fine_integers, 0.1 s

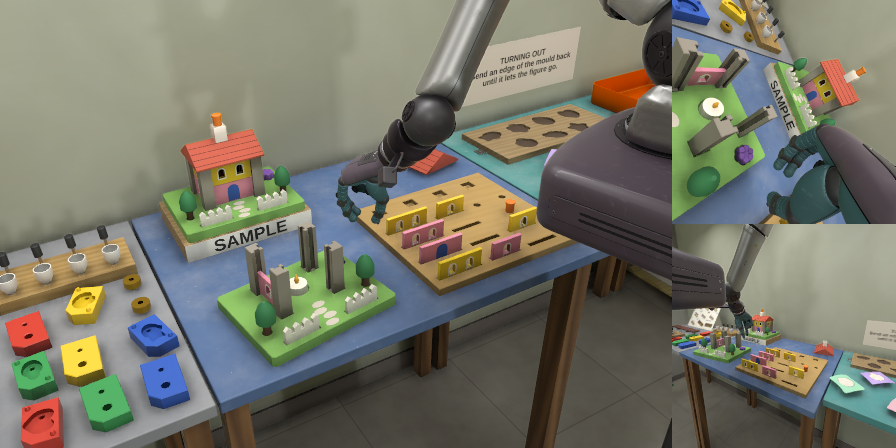R 500 92 108, 10 -17 -98, 93 37 3, 24, tips 15 27 124, 24 66 125, 6 66 125, -10 40 66, -21 39 60. Base. Camera -181 748 671, 64 -56 -52, -67 -74 -4
50009,9194,10763,16623,24510,-1332,2431,1511,2697,12427,2359,6631,12534,587,6626,12527,-958,4038,6621,-2119,3879,5975,0,0,0

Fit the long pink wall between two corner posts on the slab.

49349,5031,9593,19267,22742,-1671,2426,1538,2661,12398,2405,6678,12515,585,6632,12524,-966,4005,6574,-2069,3878,6021,-4,-7,0
